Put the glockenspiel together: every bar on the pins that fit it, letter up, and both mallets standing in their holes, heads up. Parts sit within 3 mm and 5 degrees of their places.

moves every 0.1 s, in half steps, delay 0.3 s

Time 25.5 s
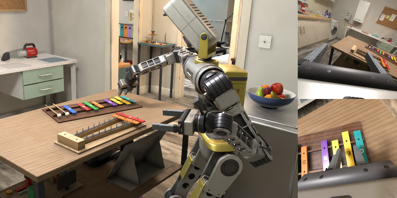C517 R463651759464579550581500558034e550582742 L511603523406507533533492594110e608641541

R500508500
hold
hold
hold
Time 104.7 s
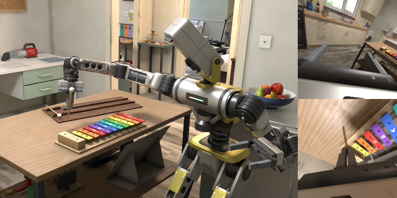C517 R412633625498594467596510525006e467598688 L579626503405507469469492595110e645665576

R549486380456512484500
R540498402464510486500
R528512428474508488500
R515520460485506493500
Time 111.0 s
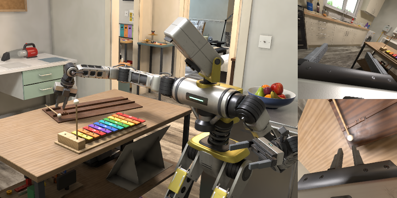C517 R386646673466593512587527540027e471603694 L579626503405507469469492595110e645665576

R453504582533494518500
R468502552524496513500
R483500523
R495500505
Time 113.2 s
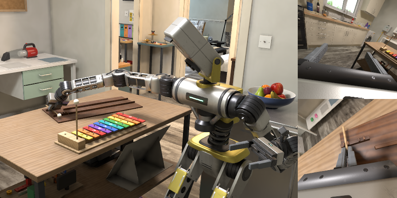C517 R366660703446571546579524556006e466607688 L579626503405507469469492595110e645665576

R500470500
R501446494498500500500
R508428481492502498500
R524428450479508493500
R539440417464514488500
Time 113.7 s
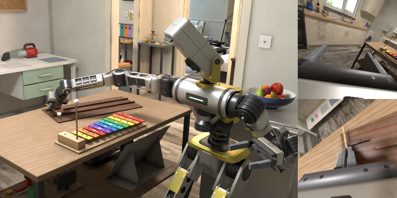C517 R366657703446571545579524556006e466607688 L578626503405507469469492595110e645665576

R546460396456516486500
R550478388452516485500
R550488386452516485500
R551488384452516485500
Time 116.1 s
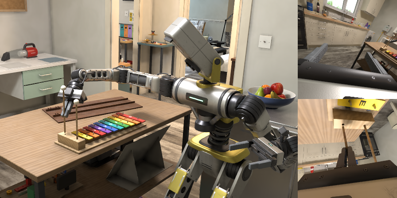C517 R411632599481569430597500474006e469604691 L579626503405507469469492595110e645665576

R502508498
R502510500
R500512500
R500512500
R500512500
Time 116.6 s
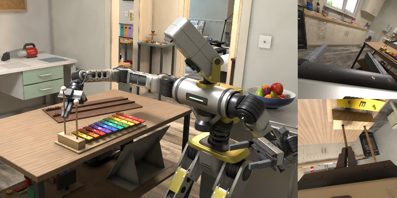C517 R411633599481568429597499474006e469604691 L578626503405507469469492595110e645665576

R500512500
R500512500
R500512500
R500512500
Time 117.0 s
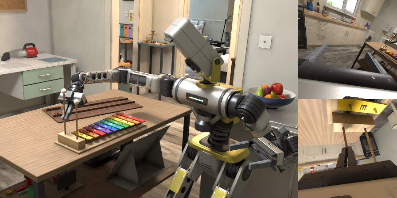C517 R411635599481568429597499474006e469605692 L579626503405507469469492595110e645665576

R500512500
R500510502498500498500
R500510502
R500512502
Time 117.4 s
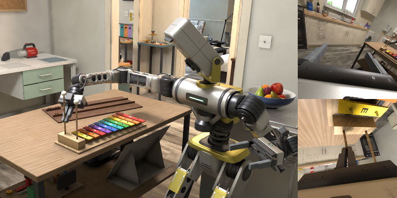C517 R411638599481568429597500474006e469605692 L579626503405507469469492595110e645665576

R500512502
R500510502
R500510502498500500500
R500512502
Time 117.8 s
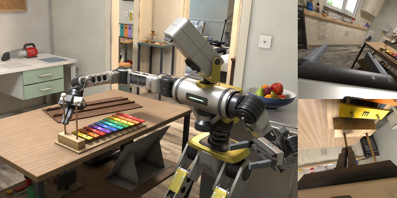C517 R411640599482568429597498474006e469605692 L579626503405507469469492595110e645665576

R500512502
R500508500
R500504500
hold
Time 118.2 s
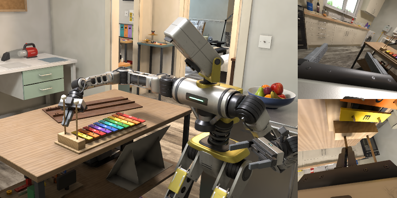C517 R411643599482567428597498474006e469606692 L579626503405507469469492595110e645665576

hold
R500502500500500500540
hold
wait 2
R500498502
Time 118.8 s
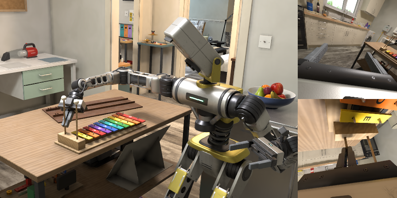C517 R411644599482567428597498474017e469606692 L579626503405507469469492595110e645665576

R502494509
R504486517
R507474532
R512464548
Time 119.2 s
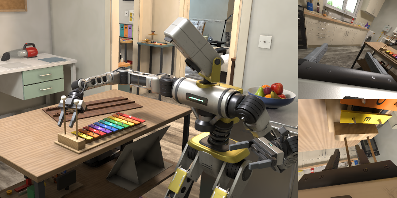C517 R411644600482567428597498474046e470606692 L578626503405507469469492595110e645665576

R517450563
R519440572
R520436576
R520434576
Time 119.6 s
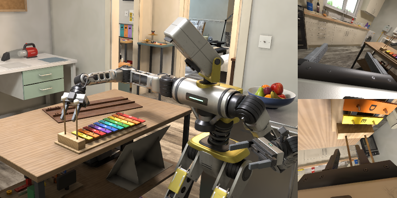C517 R413637608482567428596498474046e473605697 L578626503405507469469492595110e645665576

R520434576e535504528
R518438574e528508523
R514450558e519508515
R510466539
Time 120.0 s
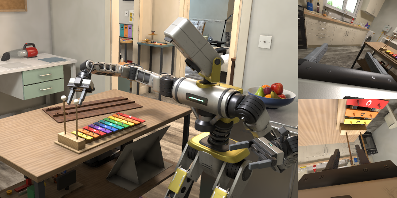C517 R418623624482567428597498474046e483603705 L579626503405507469469492595110e645665576

R504484519
R501494506
hold
hold
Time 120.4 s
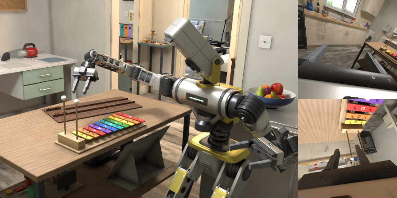C517 R420614635482567428596498474046e487605709 L579626503405507469469492595110e645665576

hold
hold
hold
hold
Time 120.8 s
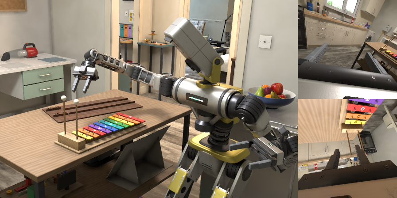C517 R420613636482567428597498474046e488605709 L579626503405507469469492595110e645665576

hold
hold
hold
hold
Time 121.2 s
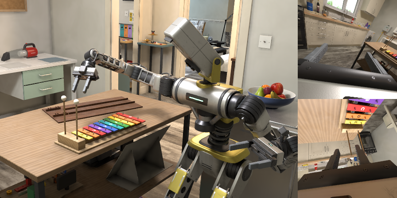C517 R420613636482567428597498474046e488605709 L579626503405507469469492595110e645665576

done
